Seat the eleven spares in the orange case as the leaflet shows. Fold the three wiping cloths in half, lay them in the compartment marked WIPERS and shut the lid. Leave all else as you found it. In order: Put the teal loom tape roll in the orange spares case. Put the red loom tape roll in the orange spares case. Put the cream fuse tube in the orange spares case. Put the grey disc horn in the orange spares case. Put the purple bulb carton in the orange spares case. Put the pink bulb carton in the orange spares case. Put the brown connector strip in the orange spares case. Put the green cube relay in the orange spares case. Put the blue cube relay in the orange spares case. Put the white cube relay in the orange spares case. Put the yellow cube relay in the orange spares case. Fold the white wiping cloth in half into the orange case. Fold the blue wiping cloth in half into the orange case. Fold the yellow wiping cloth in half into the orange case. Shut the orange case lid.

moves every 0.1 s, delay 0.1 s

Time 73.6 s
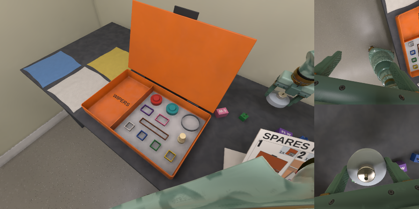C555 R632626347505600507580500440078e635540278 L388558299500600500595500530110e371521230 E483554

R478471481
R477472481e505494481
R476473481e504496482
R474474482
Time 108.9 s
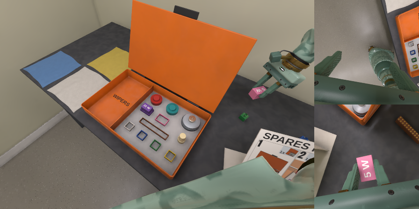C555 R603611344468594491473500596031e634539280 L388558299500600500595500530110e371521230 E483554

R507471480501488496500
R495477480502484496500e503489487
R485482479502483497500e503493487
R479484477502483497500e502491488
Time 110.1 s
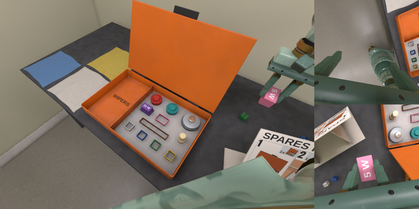C554 R584587317492599487416500554031e637528270 L388558299500600501595500530110e371521230 E483554

R468509499497483500500
R467513503498483500500
R466515506498482501500
R466515507498482501500e474533538
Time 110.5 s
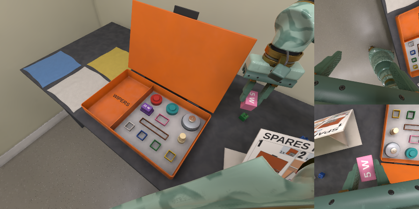C555 R570591317496598483404501529031e632542285 L388558299500600500595500530110e371521230 E483554

R467516507498482500500e472526535
R467516507498482500500
R467516507498482500500
R467516507499482500500
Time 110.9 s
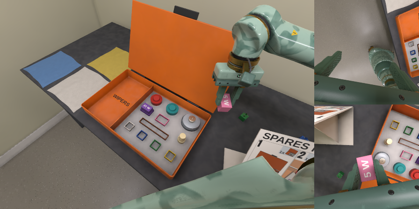C555 R555598320501598479400501502031e619555301 L388558299500600501595500530110e371521230 E483554

R467516508499482500500
R467516508498483500500
R468517508498483501500
R469518508499482501500
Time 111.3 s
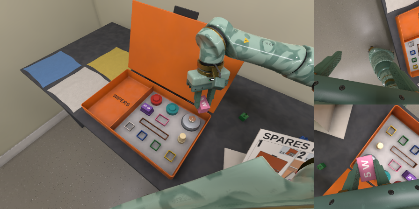C555 R540606323508597476403501474031e604561313 L388558299500600500595500530110e371521230 E483554

R471519509498482500500
R472520510498483499500
R473522511498483498500e463498515
R474523512498483497500
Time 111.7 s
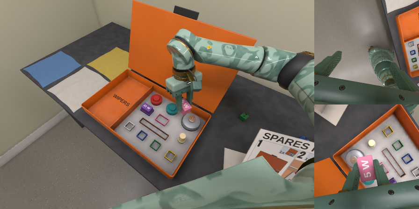C555 R527615327515596476414500449031e588563320 L388558299500600500595500530110e371521230 E483554

R475523512498483498500
R476524512497483498500
R480528511497484498500
R484531509498487498500
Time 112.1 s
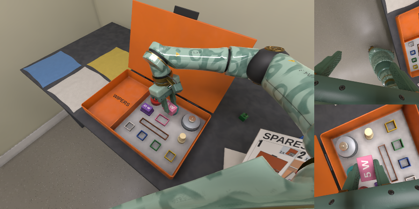C555 R516625333525594477431501428031e570563325 L388558299500600500595500530110e371521230 E483554

R490532505500493500500
R496530501
R500524500
R501517500
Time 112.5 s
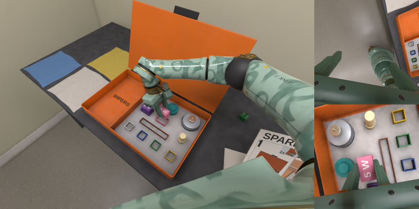C555 R511639335530593478441500420031e560568323 L388558299500600500595500530110e371521230 E483554

R500509500500500500500
hold
hold
hold
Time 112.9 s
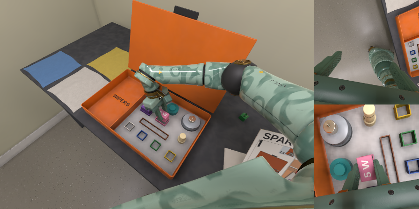C555 R511644335530593478441500420031e559571322 L388558299500600501595500530110e371521230 E483554

hold
R500500499
R500501499
R500501500
R500502500
R500503500
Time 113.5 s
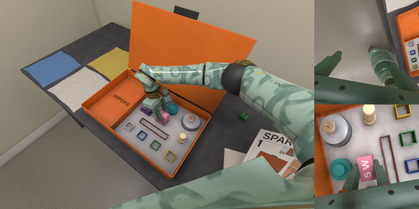C555 R511644335530593478440500420031e559571322 L388558299500600500595500530110e371521230 E483554

R499504500
R499504500
R500504499
R500503499
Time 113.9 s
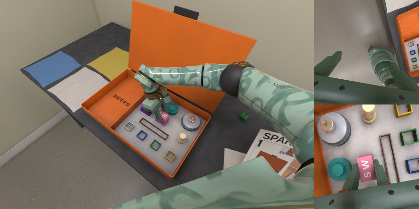C555 R510646336530593478440500420031e558572322 L388558299500600500595500530110e371521230 E483554

R500503500
R500503500
R500504499
R500504500e499499501
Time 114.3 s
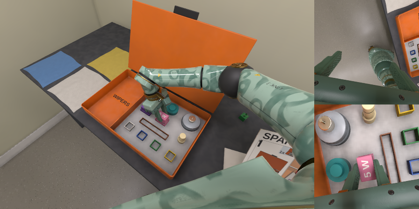C555 R510648335530593478440500420031e557573321 L388558299500600500595500530110e371521230 E483554

R500503500e498498501
R500503500
R500504500
R501504499
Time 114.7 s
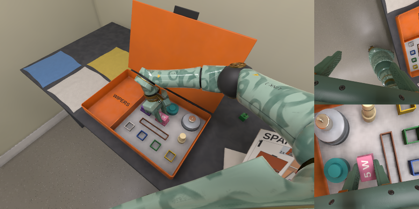C555 R510649335530593478440500420031e556573321 L388558299500600500595500530110e371521230 E483554

R501503500
R500503500
R500503500
hold
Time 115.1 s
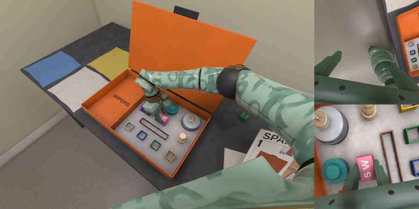C555 R510651335530593478440500420031e556574321 L388558299500600500595500530110e371521230 E483554

R500499500
hold
hold
R501500499
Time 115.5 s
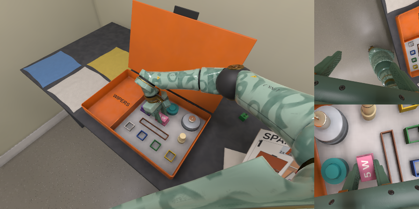C555 R510651335530593478440500420031e556574321 L388558299500600500595500530110e371521230 E483554

hold
hold
R500500500500500500513
hold
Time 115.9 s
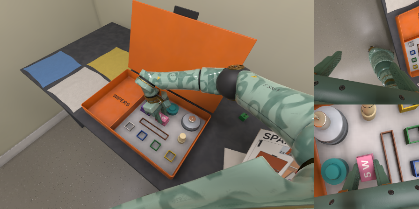C555 R510652335530593478440500420033e556574321 L388558299500600501595500530110e371521230 E483554

hold
hold
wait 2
R500493500
R499485500
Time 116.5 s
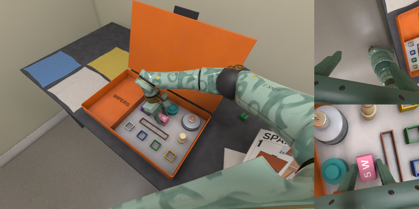C555 R510651335530593478440500420044e556574321 L388558299500600500595500530110e371521230 E483554

R498478501
R499472501
R504465499500498501500
R511461497501495502500
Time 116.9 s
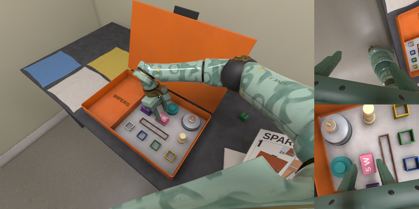C555 R510641336529593479441500419044e558569323 L388558299500600500595500530110e371521230 E483554

R520464493501491502500
R527468490501488503500
R530470488501488504500
R532471487501488503500
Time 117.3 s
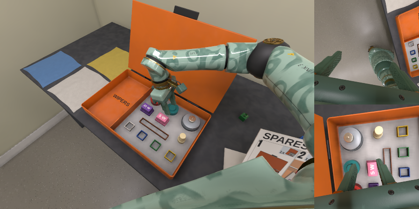C555 R519625333527595486453500412044e571559326 L388558299500600500595500530110e371521230 E483554

R533472488501487503500
R533473489501487503500
R534474489501488504500e541485486
R536476490500488504500
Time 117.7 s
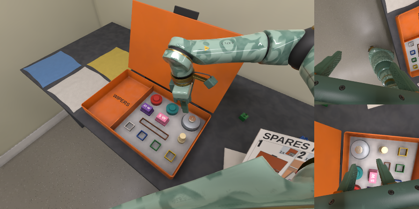C555 R533613328524597493471500404044e589550323 L388558299500600500595500530110e371521230 E483554

R537478490500489504500
R538479491500489504500
R539481491499489503500
R539481491499489503500
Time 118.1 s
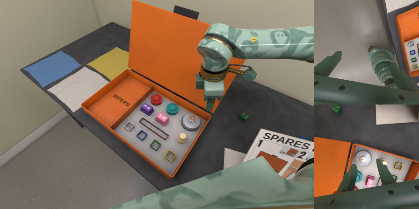C555 R550603324518598497488500401044e609543313 L388558299500600500595500530110e371521230 E483554

R539481492500489504500
R539481491500489504500
R539481491500489504500
R539482492500489504500
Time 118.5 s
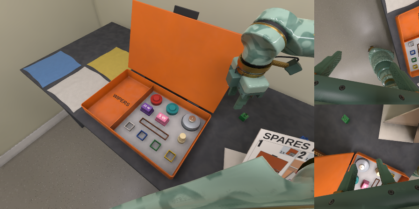C554 R567594320512599500505499400044e626539296 L388558299500600500595500530110e371521230 E483554

R540485497500489504500
R541489503500488504500
R540496510501486503500
R538502518502485503497
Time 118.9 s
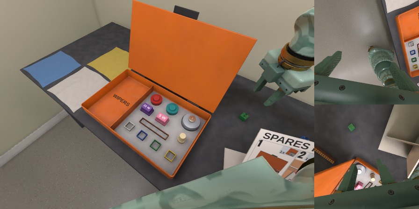C554 R585589320504600502523501403044e636538274 L388558299500600501595500530110e371521230 E483554

R535507524503485503500
R532511528504485502500
R530513530503486502500
R530513530503486502500
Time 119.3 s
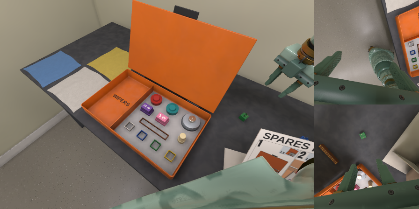C554 R600592331498600506545506411044e638538266 L388558299500600501595500530110e371521230 E483554

R529514531504486502496
R527516531504486503500
R522520531504486503500
R516524532505487503500
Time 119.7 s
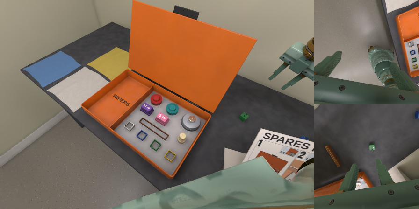C554 R612599345492599510562513423040e637538270 L388558299500600501595500530110e371521230 E483554

R506529531506491504500
R498533529507495505500
R491535528507497506500
R487536526507498506500
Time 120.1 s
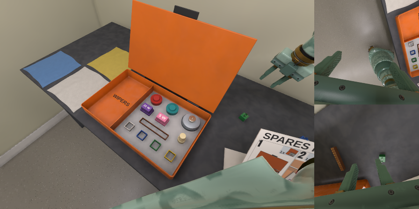C554 R614612358483597516570524432040e635540278 L388558299500600501595500530110e371521230 E483554

R484536525507498506500
R481534525506498506500e486508526
R476530525505498505500e483510528
R471525526505499504500e481512529
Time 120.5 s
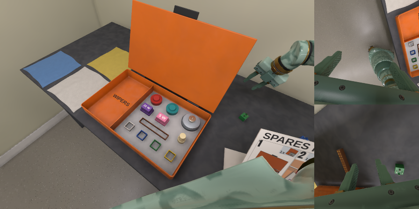C554 R607627369473593524569536437040e629543290 L388558299500600501595500530110e371521230 E483554

R467522525503499503500
R464517525502500502500
R462514523502500502500
R462513521502500502500
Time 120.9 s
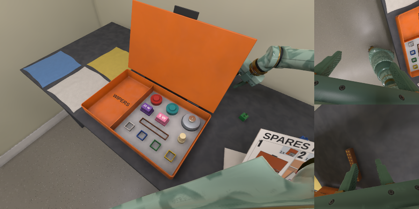C555 R593636380469591528568542440040e620549302 L388558299500600501595500530110e371521230 E483554

R467513517
R473512512
R480508508501500500500
R486506505
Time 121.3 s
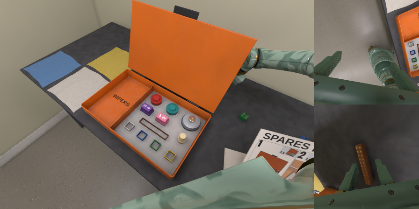C555 R579642387467590529567543440040e611554310 L388558299500600500595500530110e371521230 E483554

R493503502
R498501500
hold
hold
R500499500500500500497
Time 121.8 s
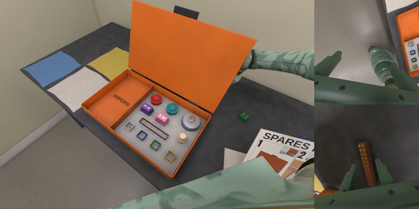C555 R576643388468590529567544440040e608556312 L388558299500600500595500530110e371521230 E483554

R499501501500500500496
R499503501
R498504501500501500497
R497504502
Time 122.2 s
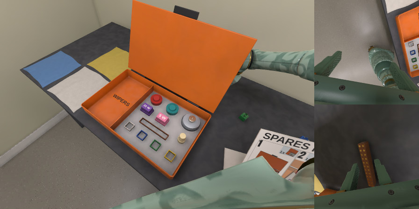C555 R576644388468590529567544440036e607556312 L388558299500600500595500530110e371521230 E483554

R498504502
R499504501
R498504501
R497504502500501500500
